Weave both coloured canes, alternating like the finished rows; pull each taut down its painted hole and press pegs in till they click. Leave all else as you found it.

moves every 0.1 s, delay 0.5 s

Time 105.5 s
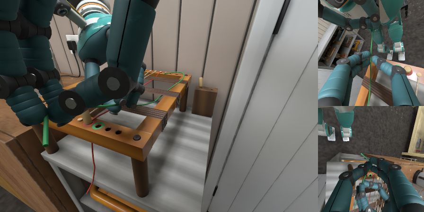C530 R482511273454588492412455515000t500494646i512504647m488505647e577491277 L487519291537558427417555502000t500508646i512492647m488493647e412446301 E512530

Lt500494497i500504498m500506497
Lt500494497i500505498
Lm500506498
Rt500504498i500497498m500497498
Rt500497499i500504499m500503499 Li500504498
Rt500489499i500511499m500511499
Rt500487500i500514500m500513500
Rt500489500i500512500m500511500
Rt500495500i500506500m500506500
Rm500502500
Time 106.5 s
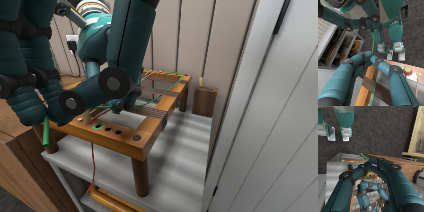C530 R482511273454588492412455515000t500493646i512505647m488506647e577491277 L487519291537558427417555502000t500506646i512495647m488497648e412446301 E512530

hold
hold
R501499500
R504495501
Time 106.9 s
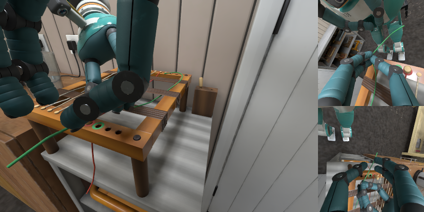C530 R482511273454588492412455515021t500480646i512518646m488518646e577491277 L487519291537558427417555502000t500506646i512496647m488497648e412446301 E512530

R509490502
R518488504502499500500 L500499501501500498500
R529488507505498501500 L498496501502499495500
R538491512509497501500 L496493502505498489500
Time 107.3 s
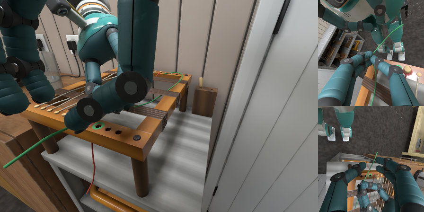C530 R482511273454588492412455515021t500480645i512518646m488519646e577491277 L487519291537558427417555502000t500506646i512496647m488497648e412446301 E512530

R545495518513496500500 L494489504508497483500
R544500526516495499500 L493486506511496478500
R539505535516495499500 L492485506513496476500
R532509543516495499500 L491485506514496476500
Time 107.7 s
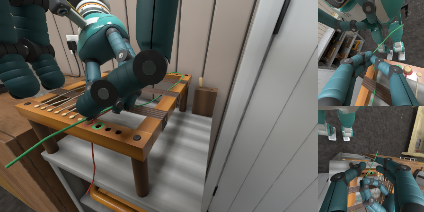C530 R487507274454588493412455513021t500480645i512518646m488519646e583488275 L487519291538558428418557502000t500506646i512496647m488497648e411446300 E512530

R527511549517495498500 L491484506515495476500
R523512552518495497500 L491484506517494477500
R522512553517495497500 L491485506518494479500
R522512553517495496500 L490486505519493480500
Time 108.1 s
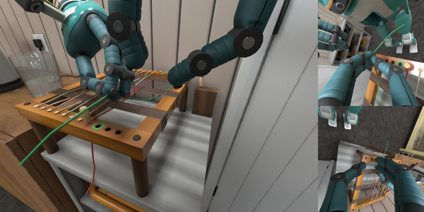C530 R506505284453588508412453499021t500480645i512518646m488519646e600487267 L485514293556554438435576508000t500506646i512496647m488497648e396447292 E512530

R523512552517495496500 L489487504519493480500
R523512553518495496500 L486489503521492481500
R522512553518496495500 L485491502521491483500
R522512553517496494500 L487493501519491486500
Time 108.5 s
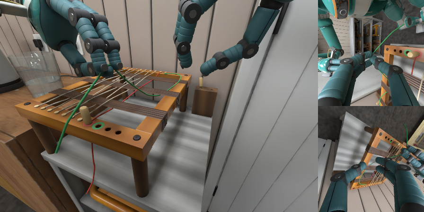C530 R517510306455585526411459481021t500480645i512518646m488519646e607489261 L481507296577545455463589525000t500506646i512496647m488497648e382449280 E512530

R522513552517496494500 L490496501516493489500
R518516549517497494500 L494499501511496492500
R512522542516498493500 L498500500506498496500
R506523531513498494500 L499500500
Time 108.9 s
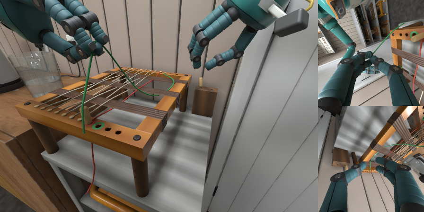C530 R529515332458578546411473464021t500480645i512518646m488519646e608491259 L476501298593529479485584551000t500506646i512496647m488497648e372450267 E512530

R500519518509499496500
R498513508505499498500 L500500500
R498507503
R499503501501500500500
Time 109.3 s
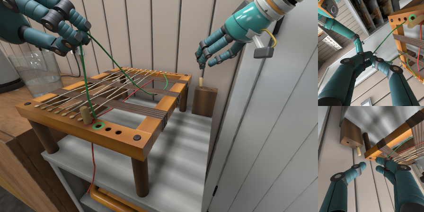C530 R537521351462571559411489456021t500480645i512518646m488519646e606494260 L473500298597521490490576564000t500506646i512496647m488497648e369449262 E512530

hold
hold
hold
R500502500 L499502501
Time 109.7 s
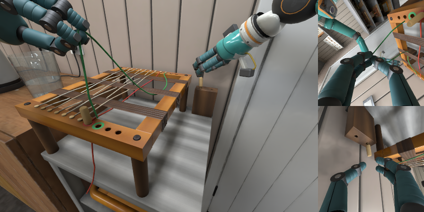C530 R537528358464566566412499453021t500480645i512518646m488519646e603497260 L473500298597521490490576565000t500506646i512496647m488497648e369449261 E512530

R501505501 L499505501
R502510501 L498508501
R502514501 L498510501
R501516501 L499510500e503502505
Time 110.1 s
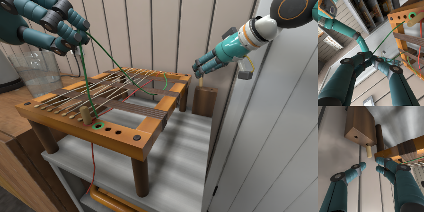C530 R537528358464566566412500453021t500480645i512518646m488519646e603498260 L473500298597521490490576565000t500506646i512496647m488497648e369449262 E512530

R501514500 L500510500500501500500
R501510500 L502510500501501501500
R500506500 L503511499501501503500
L505512498502501505500
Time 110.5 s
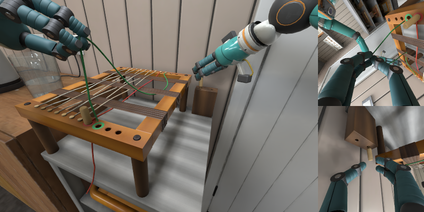C530 R538532358464566566412500453021t500480645i512518646m488519646e603499259 L472503299597521490490576565000t500506646i512496647m488497648e369451263 E512530

L506514498503501506500
L506516498504501508500
L506518497504502509500
L505518497504502509500
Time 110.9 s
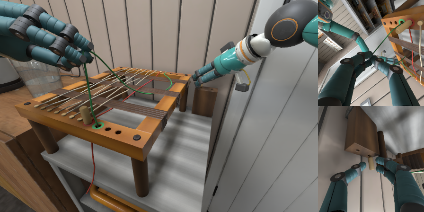C530 R538537358464566566412500453021t500480645i512518646m488519646e602501259 L473507299597523489490575565000t500506646i512496647m488497648e370452265 E512530

L504518496504502509500
L502516496504502508500
L500514496503502507500
L499511497502501505500
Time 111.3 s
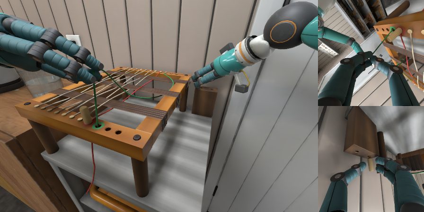C530 R538537358464566566412500453021t500480645i512518646m488519646e602502259 L476515298593535489482569570000t500506646i512496647m488497648e372453268 E512530

L500507499502501504500
L500504499
hold
hold
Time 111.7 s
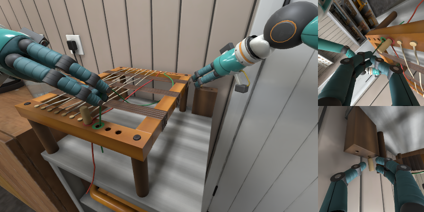C530 R538537358464566566412500453021t500480645i512518646m488519646e602502259 L476521296588545488477564573000t500506646i512496647m488497648e373453270 E512530

hold
Rt500505500i500496500m500495500 Lt500495498i500502499m500504498
L500499499t500501499i500497500m500497499
Rt500505500i500496500m500495500 L500498498t500508499i500491500m500491499
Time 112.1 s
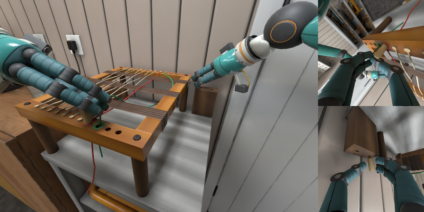C530 R538537358464566566412500453021t500480645i512518646m488519646e602502259 L476524296587548488475562575000t500506646i512496647m488497648e374453271 E512530

Rt500505500i500496500m500495500 L500497497t500510499i500490500m500489499
Rt500505500i500496500m500495500 L496495497t500510500i500491500m500489500
Rt500501500i500496500m500498500 L491492497t500504500i500495500m500494500
R500500500t500499499i500495500m500500499 L485489496501499500500i500498500m500498500
Ri500495500m500500499 L481488494503498499500
Rt500502500i500501500m500498500 L480494489508496496500
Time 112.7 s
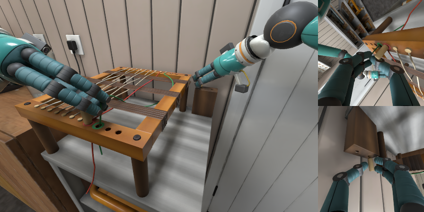C530 R538537358464566566412500453011t500486646i512514646m488513647e602502259 L476523295587548488476562575005t500512645i512489647m488490646e373452270 E512530

R500499500t500506498i500499499m500496499 L481501485514494494500
R500497500t500507498i500498499m500495499 L486507486515492494500
R500494500i500497498 L492510490514493495500
R500494501i500496498 L495512492513494496500
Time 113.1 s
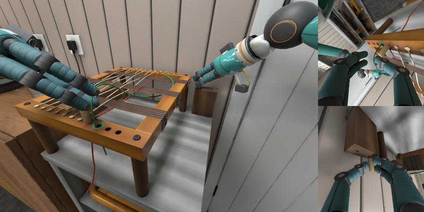C530 R538537358464566566412500453009t500485645i512510647m488513646e602502259 L470519293587548491474560576014t500516645i512485647m488485646e370449263 E512530

R500495501 L496512492513494496500
R499493499i500497499 L497513493513493497500
R498489497500499499500 L499515496514492497500
R498487497499498499500 L500515498514492497500
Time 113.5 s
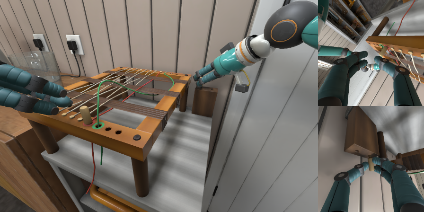C530 R538536358464566566412500453007t500487645i512511647m488512647e603501259 L465520288591542507471549583014t500516645i512485647m488485646e366447253 E512530

R498488497499497499500 L499516499514492498500e504520516
R495485493498495499500e502494500 L500518499516491498500e504527519
R490477486497491498500e506484504 L501523498520488498500e506542521
R485473479496487497500e508478506 L501529497522485499500
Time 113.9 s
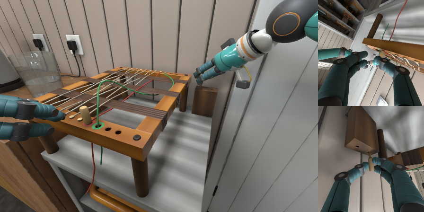C530 R538533358464566566412500453007t500487645i512510646m488512647e603499259 L463525286591535523465534587014t500516645i512485647m488485646e365450253 E512530

R480472472496484497500 L502531498524482500500
R474478464495482497500 L504531499524481501500
R470484459495480497500 L506526499520482501500
R468488457496480498500 L506517499515486501500
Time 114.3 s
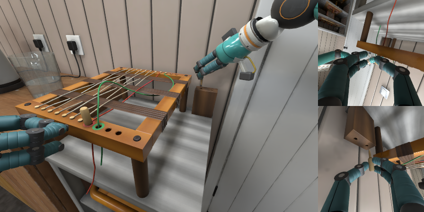C530 R536527355461568563415500447007t500487645i512510646m488512647e604495260 L463533286588524541455516588014t500516645i512485647m488485646e367463261 E512530

R468490456496480499500 L505509500509492501500
R468490456496480499500 L503503500504497501500
R468490457496480500500
R468492456496480500500 L500500500
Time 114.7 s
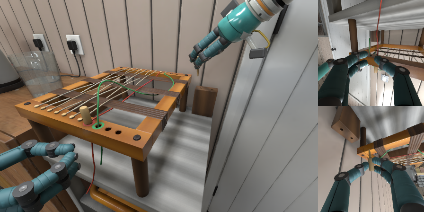C530 R526516342451573548430500429007t500487645i512510646m488512647e606488262 L464545286574506567434488574014t500516645i512485647m488485646e373492265 E512530

R467493456497479501500
R467494456497479502500
R469498458497481503500t500504499m500495498
R472500462498483503500
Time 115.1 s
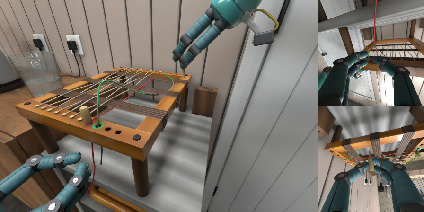C530 R512512323442576528454497411007t500487645i512510646m488512647e604486265 L466549286567498574427479565014t500516645i512485647m488485646e376500264 E512530

R479502472498487503500
R487502483499492502500
R493501491499496501500
R497500496
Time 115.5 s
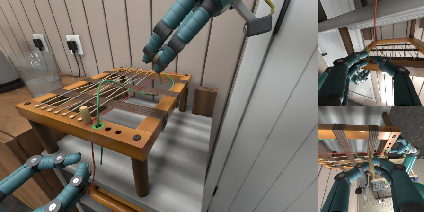C530 R498509303435576506482492402007t500487645i512510646m488512647e598488268 L466549286567498574427479565014t500516645i512485647m488485646e376500264 E512530

R499500499500499500500
hold
hold
L501500501498500500500
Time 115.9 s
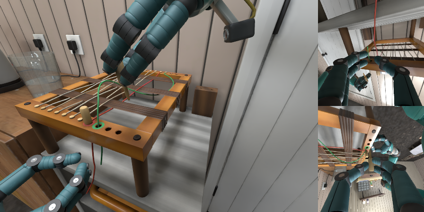C530 R489510292433574493499490401007t500487646i512510646m488511646e594490270 L466549286567499574427480566014t500516645i512485647m488485646e376500264 E512530

L503499501494499501500
L505498502490499501500
L508498503486499502500
L509498505485499502500e500487509
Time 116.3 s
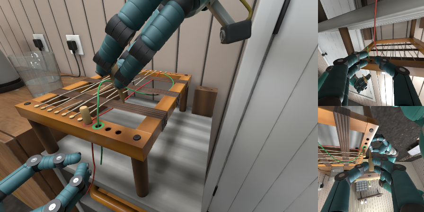C530 R489510292433574492500490401007t500487646i512510646m488511646e594490270 L466549286567499574427480566014t500516645i512485647m488485646e376500264 E512530

L509498505485499502500e502488510
L509499506489499501500
L509501507493499501500
L507501506
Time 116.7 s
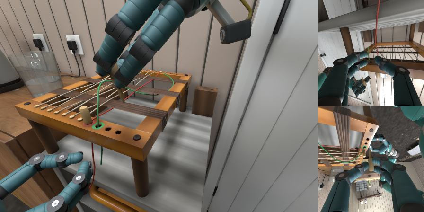C530 R489510292433574492500490401007t500487646i512510646m488511646e594490270 L468548287566510574427488567014t500516645i512485647m488485646e375497265 E512530

L505501505
hold
hold
hold
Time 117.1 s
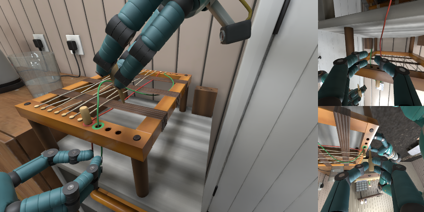C530 R489510292433574492500490401007t500487646i512510646m488511646e594490270 L471548289565523573426497567014t500516645i512485647m488485646e376494268 E512530

Lt500495500i500505500m500505500
hold
Lt500495500i500505500m500505500
Lt500495500i500505500m500505500
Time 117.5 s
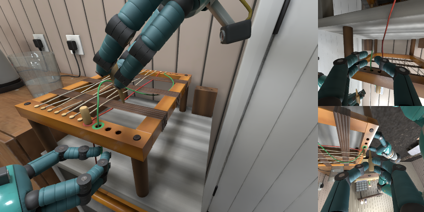C530 R489510292433574492500490401007t500487646i512510646m488511646e594490270 L473549290564524573425497567014t500516645i512485647m488485646e377494269 E512530

Lt500495500i500505500m500505500
Lt500495500i500505500m500505500
Lt500495500i500506500m500505500
Lt500494500i500506500m500506500
Lt500494499i500506499m500507499
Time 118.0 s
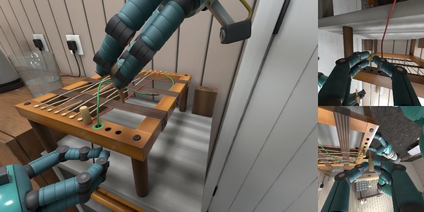C530 R489510292433574492500490401007t500487646i512510646m488511646e594490270 L473549290564524573425497567004t500511645i512490647m488490647e377494269 E512530

Lt500494498i500505498m500505498
R497502501500500501500 L500503499499502499500t500489495i500509496m500509496
R493504502501500503500 L499507497497504499500t500486493i500512495m500511495
R487507504501501505500 L497513495495506498500t500486493i500512495m500511495
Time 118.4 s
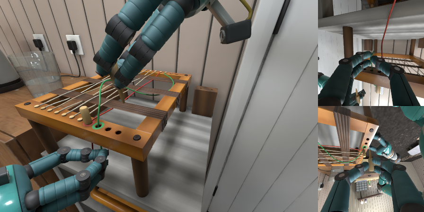C530 R489510292433574492500490401007t500487646i512510646m488511646e594490270 L473549290564524573425497567000t500507647i512494648m488494648e377494269 E512530

R482509506502501508500 L495518493494508497500
R481511507502501509500 L494522490492509497500
R484513506502501508500e494515496 L494524489491510497500
R488513504502501506500e496512496 L494523489491510496500
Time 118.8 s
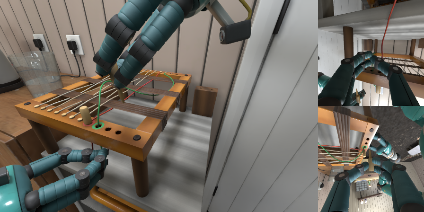C530 R488510292432573492500490400007t500487646i512510646m488511646e593492270 L473550290566524571427499568000t500505647i512496648m488496648e377493269 E512530

R493511503501500504500 L494522490492510496500
R497507501 L496519491493509498500
R499503501 L497513494495506499500
L498507497497503499500
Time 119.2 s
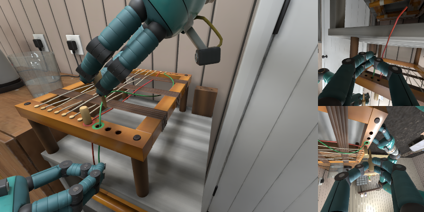C530 R480515295424565495500493400007t500487646i512510646m488511646e590498268 L471559286576528559437511577000t500504646i512498647m488497647e375492268 E512530

R500501500 L500503498
hold
L500500500
hold
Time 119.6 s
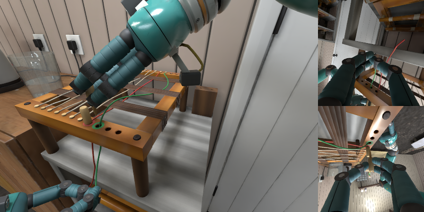C530 R478518295422562496501494400007t500487646i512510646m488511646e589501267 L469566282583530546447520582000t500504646i512498647m488497647e376492269 E512530

hold
hold
L500501500
L499503499
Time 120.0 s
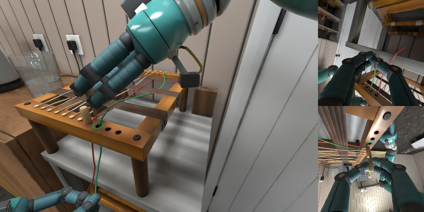C530 R478519296422562496500494400007t500487646i512510646m488511646e589501267 L469568281584531545448522583000t500504646i512498647m488497647e376492269 E512530

L499504498
L499504498
L500504498
L499505498
L499506498
L499506498
L500505497
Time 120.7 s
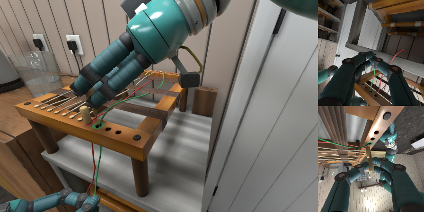C530 R478519296422562496500494400007t500487646i512510646m488511646e589501267 L468569281584531545448522583000t500504646i512498647m488497647e376493269 E512530

L499504498
L499505498
L499506498e503503502
L500499500e500499500
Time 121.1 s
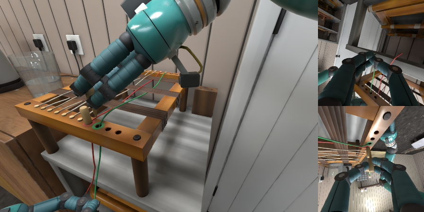C530 R478519296422562496500494400007t500487646i512510646m488511646e589501267 L468572280584531545448522583000t500504646i512498647m488497647e377495268 E512530

hold
hold
hold
hold
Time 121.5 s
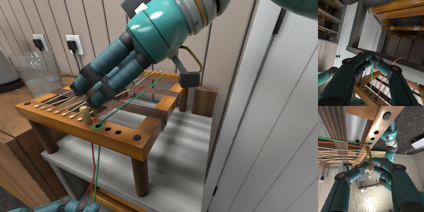C530 R478519296422562496500494400007t500487646i512510646m488511646e589501267 L468573279584530545448522583000t500504646i512498647m488497647e377496269 E512530

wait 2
L499501500
L499502499
hold
L500502499
